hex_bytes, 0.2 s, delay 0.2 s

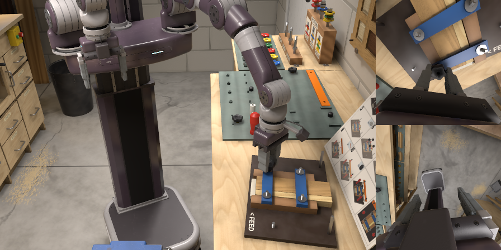R -251 468 980, 0 100 0, -92 0 -39, 94. L 198 699 869, 0 100 0, -75 0 -66, 35. Base. Camera 1630, -2 54 84, 100 4 0

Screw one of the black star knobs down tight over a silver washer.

8008008008008008000008008008008017FC7947B0800800800
